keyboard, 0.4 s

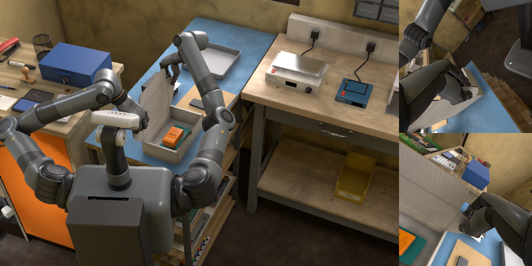R -141 1221 1564, -5 99 -12, -90 1 43, 4, tips 17 33 124, 24 53 125, 6 56 125, -14 59 121. L -259 1232 1306, -7 97 25, -91 -16 39, 7, tips 17 -33 124, 24 -57 125, 6 -57 125, -13 -57 121. Base. Camera 2282, -1 69 72, 100 2 0

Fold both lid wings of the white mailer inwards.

R> d9 f1 s5 e16 x4 thumb 0 5 -2 index 0 -2 -1 middle 0 -2 -1 ring 2 -10 0 L> d16 f1 s5 i1 q18 j1 x7 thumb 0 -7 -2 index -1 5 -2 middle 0 3 -1 ring 1 3 0
